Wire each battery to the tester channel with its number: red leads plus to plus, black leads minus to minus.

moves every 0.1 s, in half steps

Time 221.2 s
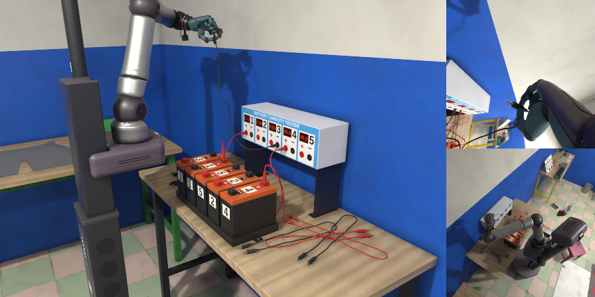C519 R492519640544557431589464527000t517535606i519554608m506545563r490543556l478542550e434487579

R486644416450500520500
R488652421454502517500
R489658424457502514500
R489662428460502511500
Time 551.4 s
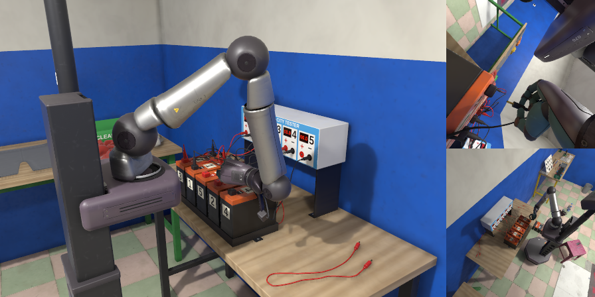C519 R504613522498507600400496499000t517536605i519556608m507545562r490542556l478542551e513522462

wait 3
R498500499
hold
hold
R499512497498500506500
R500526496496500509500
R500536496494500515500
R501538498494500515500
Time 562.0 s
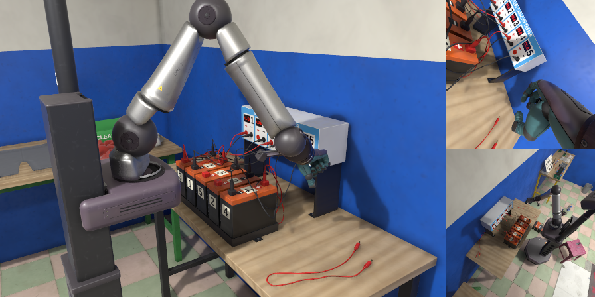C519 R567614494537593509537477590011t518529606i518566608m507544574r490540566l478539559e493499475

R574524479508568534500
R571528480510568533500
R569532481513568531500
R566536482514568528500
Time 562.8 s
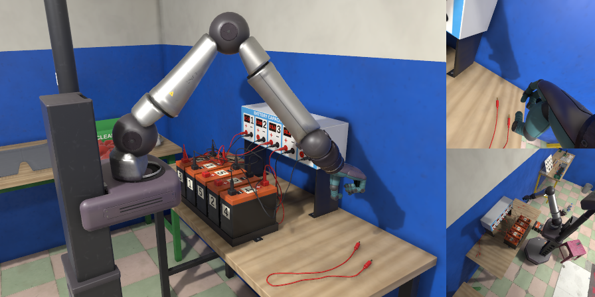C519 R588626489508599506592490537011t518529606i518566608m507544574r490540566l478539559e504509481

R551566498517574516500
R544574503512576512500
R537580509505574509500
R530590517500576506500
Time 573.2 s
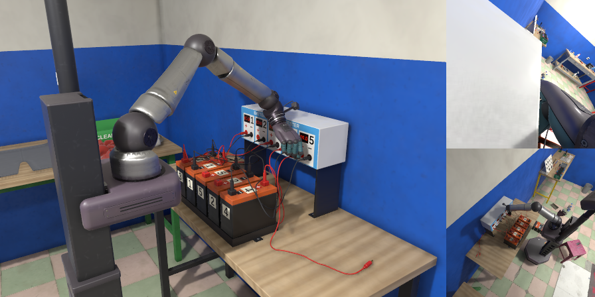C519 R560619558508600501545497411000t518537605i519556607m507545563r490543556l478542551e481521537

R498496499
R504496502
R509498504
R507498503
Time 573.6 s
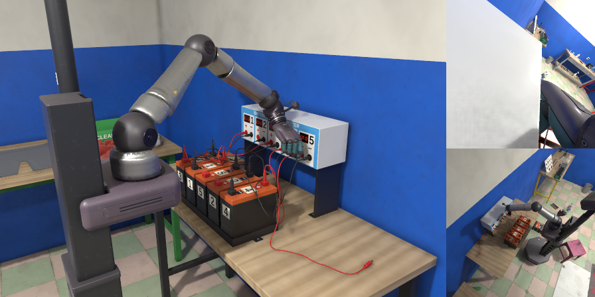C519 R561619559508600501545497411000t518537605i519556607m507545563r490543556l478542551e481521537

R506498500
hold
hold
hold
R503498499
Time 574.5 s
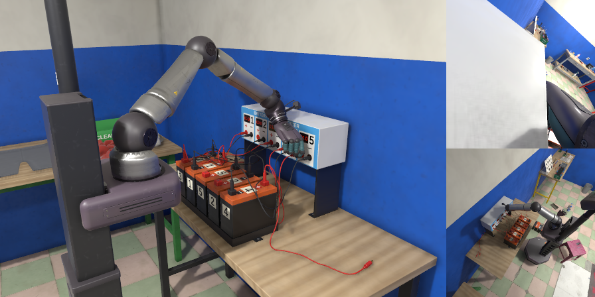C519 R562619560507600501546497411000t518537605i519556607m507545563r490543556l478542551e482522537

R506498502500504500500
R512500507500506500500
R521498513500510500500
R528498516500512500500
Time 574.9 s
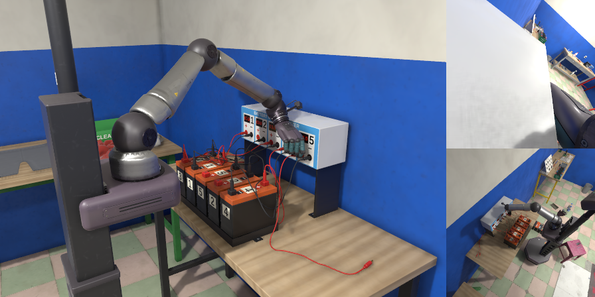C519 R563619560507600500543497410000t517537605i519556607m507545563r490543556l478542551e483524538

R529498519502512501500t505521487i505478482
R529498519502510501500
Rt505522485i505478483
hold
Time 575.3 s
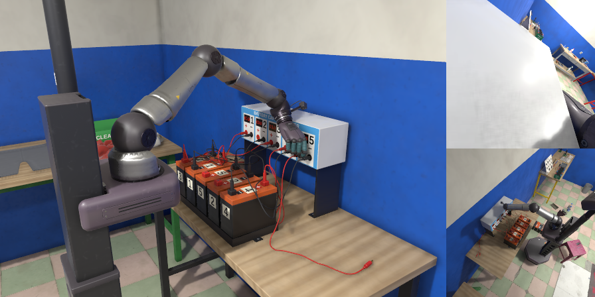C519 R566619562507600500537497407000t514538605i519557608m507545563r490543556l478542551e487529539

hold
hold
hold
R506496500t506516490i504482488
R500498494t502506497i501493497e504492491
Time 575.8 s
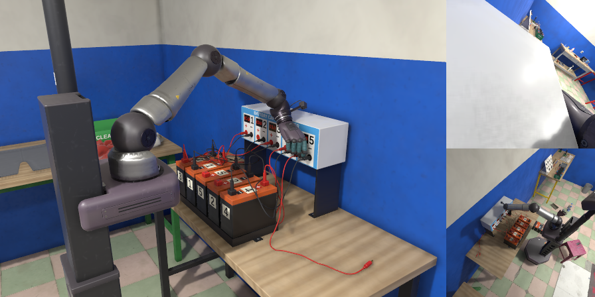C519 R566619562508600501537498407000t513538605i518557608m507545563r490543556l478542551e486529539

R498492490t500499500i500501500
R497484492t500497500i500503500
R493470491t500495501i500504499
R491458492
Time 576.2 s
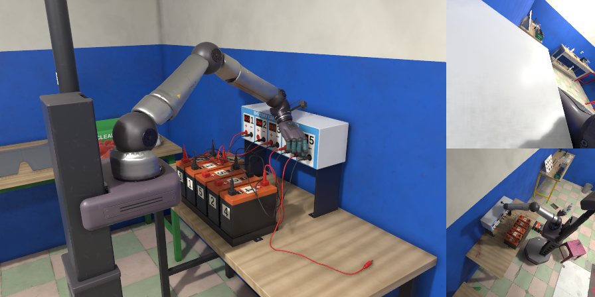C519 R566618561508600500538497407003t513534605i518560608m507545563r490543556l478542551e486526537

R485454489t500497500
R483460489t501500499i500501500m500500501r500499501l500500501
R487472490t503500500m500499505r500498504l500499504
Rm500498507l500499503
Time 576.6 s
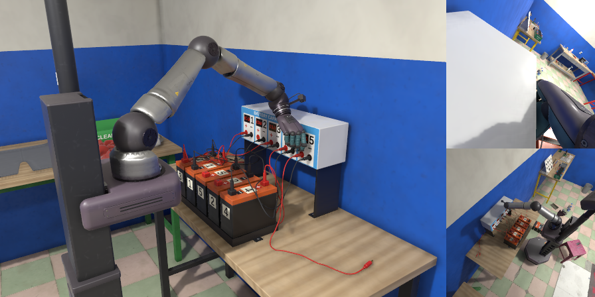C519 R564612560507600500537498407006t514532605i518562608m507545564r490542557l478541552e484522536

Rt503500501m500498508r500498506l501498505
Rm500500506r500500504l500500503
R499498497r500500504l500500503
Rt501500500m499501502r500500502l500500502
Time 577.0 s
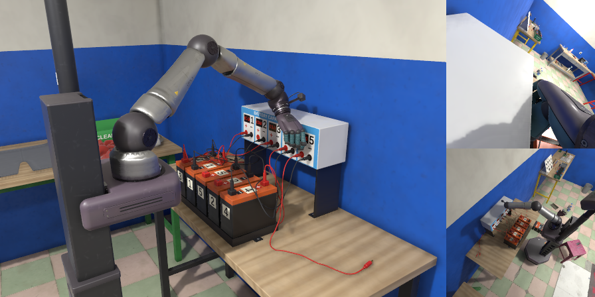C519 R563611560507600500537497407006t517532606i518562608m507543573r490541563l478540557e484521535

R500496496t501496500i499504500r500500502
R503490484502496501500m500500501r500500502
R508484466504490502500l501500501
R517482433504484502500r500499501
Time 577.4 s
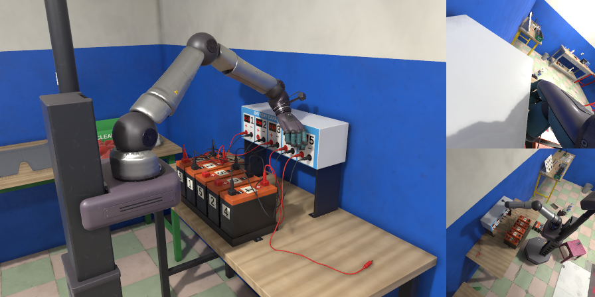C519 R564610557506600501540499408011t517528606i517566608m506543574r490541565l479540559e483520534

R528484403506480502500
R541496372506476502500l500499501
R552510352507472503500
R558530342507470503500
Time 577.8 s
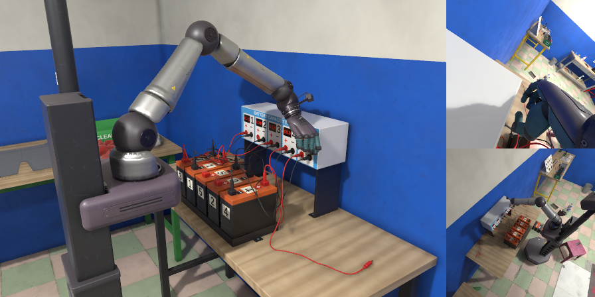C519 R570609542505600504550501413011t518528606i517566608m507543574r490540566l479539560e484512525

R563546342506470502500e546482428
R563562346504472502500
R563572351502472501500
R561584356502474501500
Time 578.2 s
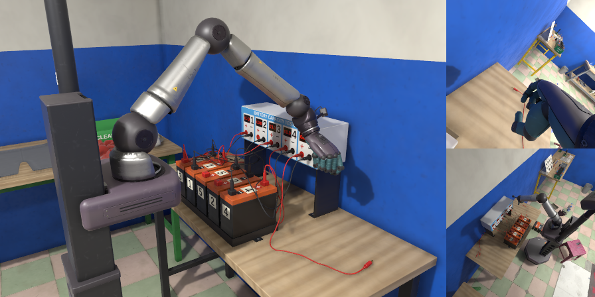C519 R581619516502600507564505423011t518528606i517566608m507543574r490540566l479539560e492510515

R557592359501474498500
R555602365499476497500
R552608368499476497500
R550614371498476495500
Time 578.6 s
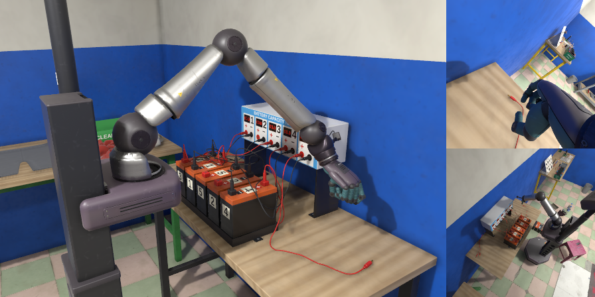C519 R590635495501600507574504433011t518528606i517566608m507543574r490540566l479539560e504518508

R546618376498476495500
R540618385498478495500
R533612397498480495500
R524596417498484495500
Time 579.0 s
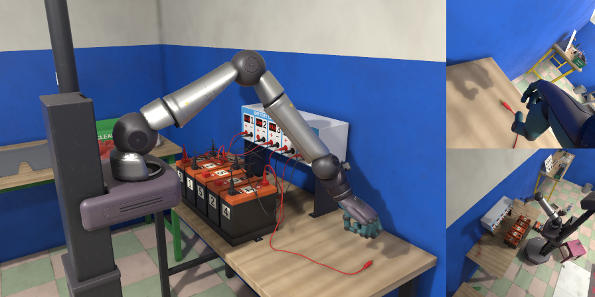C519 R597651479502600507581502441011t518528606i517566608m507543574r490540566l479539560e516531502

R516576437500486496500
R509550463
R502528479501494498500
R501512492
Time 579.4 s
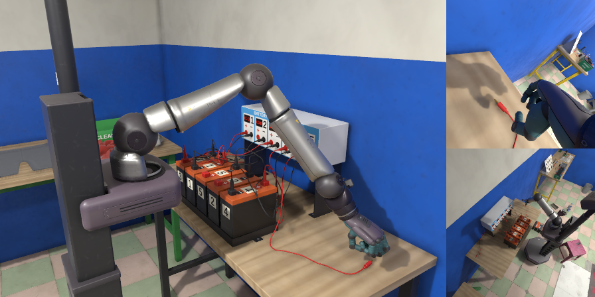C519 R599661471504600507584501446011t518528606i517566608m507543574r490540566l479539560e520540499

hold
R498500499
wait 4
R497498501
hold
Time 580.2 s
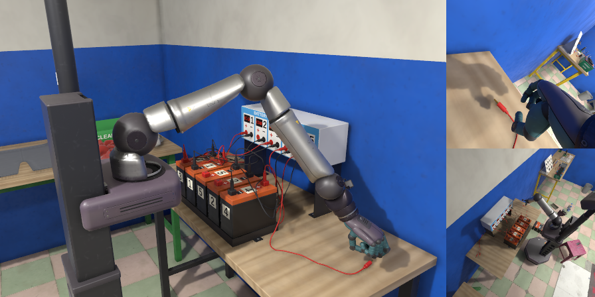C519 R599662471504600507584500446011t518528606i517566608m507543574r490540566l479539560e521541499

hold
R504518510
R510540522500502500500
R514564528
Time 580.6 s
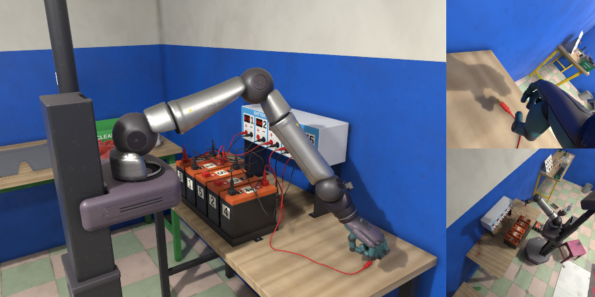C519 R600665473504600507584501446011t518528606i517566608m507543574r490540566l479539560e521543500

R516576529
R511570520
R505556513
R502534505
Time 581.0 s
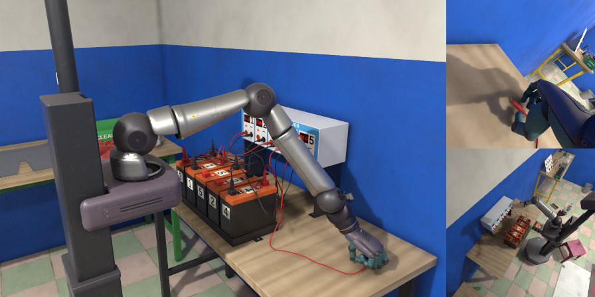C519 R602675476504600507584501446011t518528606i517566608m507543574r490540566l479539560e523554502

R499518502
hold
hold
hold
Rt500505500i501495500
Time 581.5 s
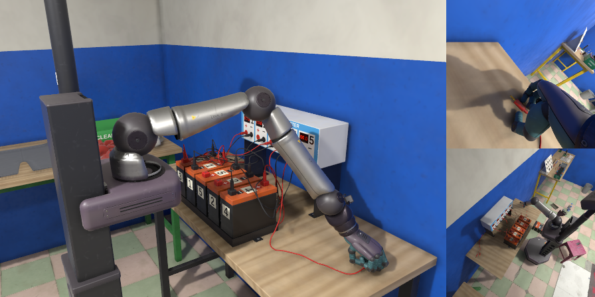C519 R602677477504600507584500446011t518528606i517566607m507543574r490540566l479539560e523556503

hold
hold
Ri500496500
R496500498i500496500
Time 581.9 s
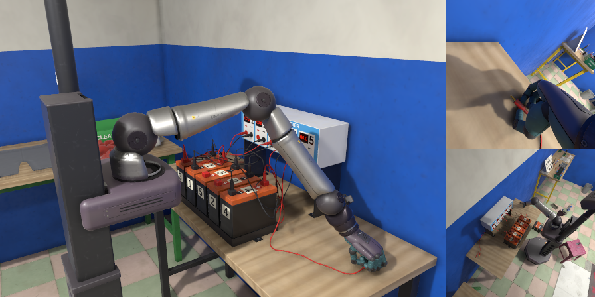C519 R602677477504600507584500446004t517533606i518561607m507543574r490540566l479539560e523556503

Rt500502500
Rt500499500i500500501
R496502498t501508496i502493496m500500499r500500499l500500499
Rt502517490i503484490m500500497r500500497l501500497
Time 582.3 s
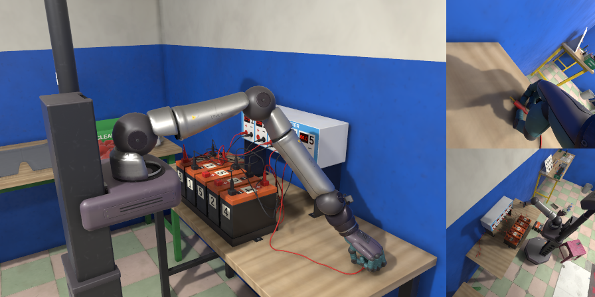C519 R602677477504600507584500446002t518534606i519558607m507543574r490540566l478539560e523556503

Rt503523485i504479485
Rt503521487m500500497r500500497l501501497
Rt504521488i504479486m500500497r500500497l501501497
Rm500500497
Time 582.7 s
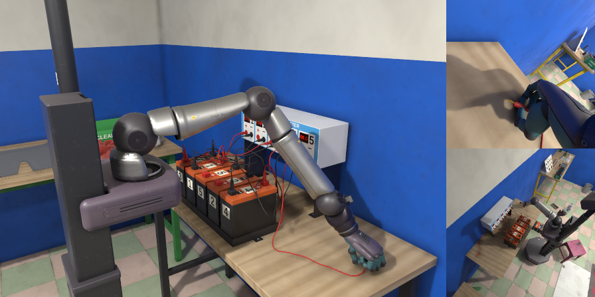C519 R602677477504600507584500446000t517537604i519557606m507544570r490540562l479540556e523556503

R498502499m500500497r500500497l500500498
Rt505521487m500500497r500500497l500500498
hold
Rm500500497r500501498l500501498
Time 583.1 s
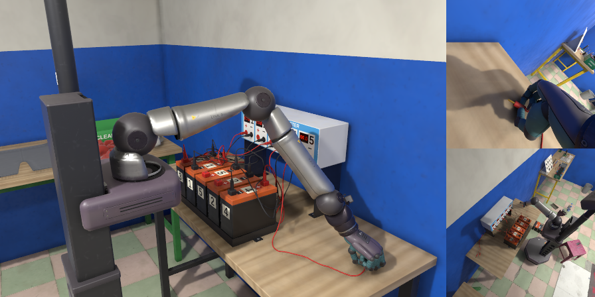C519 R602677477504600507584500446000t517537605i519556607m507544566r491540558l479540553e523556503

hold
hold
R496492498m500501498r499501499l500501499
R496478498
R497450501
